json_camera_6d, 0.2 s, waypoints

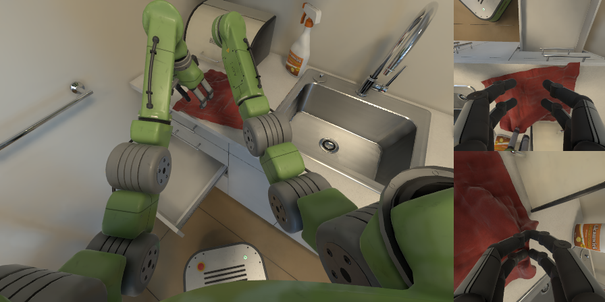R 67 -319 751, 24 4 97, 73 -67 -15, 0, tips 19 -2 147, 18 6 148, -18 5 147, -18 -10 147. L -99 -180 626, 14 36 92, -82 -48 31, 42, tips 18 29 147, 18 -29 147, -18 -29 146, -18 29 147. Camera 1467, 0 -54 -84
{"right": {"position": [0.067, -0.319, 0.751], "rotation": [-0.640, -0.743, 0.194, 0.729, -0.667, -0.154], "gripper": 0.000, "thumb": [0.019, -0.002, 0.147], "index": [0.018, 0.006, 0.148], "middle": [-0.018, 0.005, 0.147], "ring": [-0.018, -0.010, 0.147]}, "left": {"position": [-0.099, -0.180, 0.626], "rotation": [-0.558, 0.799, -0.225, -0.818, -0.483, 0.311], "gripper": 0.042, "thumb": [0.018, 0.029, 0.147], "index": [0.018, -0.029, 0.147], "middle": [-0.018, -0.029, 0.146], "ring": [-0.018, 0.029, 0.147]}}

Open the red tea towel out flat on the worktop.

{"right": {"position": [0.066, -0.320, 0.749], "rotation": [-0.646, -0.738, 0.196, 0.715, -0.675, -0.181], "gripper": 0.000, "thumb": [0.018, 0.031, 0.122], "index": [0.018, -0.043, 0.106], "middle": [-0.018, -0.042, 0.107], "ring": [-0.018, 0.036, 0.110]}, "left": {"position": [-0.099, -0.180, 0.626], "rotation": [-0.558, 0.799, -0.225, -0.818, -0.483, 0.311], "gripper": 0.042, "thumb": [0.018, 0.029, 0.147], "index": [0.018, -0.029, 0.147], "middle": [-0.018, -0.029, 0.146], "ring": [-0.018, 0.029, 0.146]}}
